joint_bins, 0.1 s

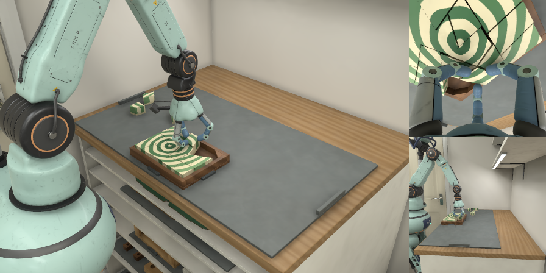R joints -1 24 125 -4 23 -7, 409 3 930, 7 -3 -100, 97 22 6, 34, tips 0 -22 133, 23 12 133, -24 14 133. Torso joints 313. Base. Camera -273 -810 1592, 57 63 -52, 73 -68 -3

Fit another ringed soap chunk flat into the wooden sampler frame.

128 125 128 129 131 127 84 128 125 128 130 130 127 126 130 130 128 128 128 128
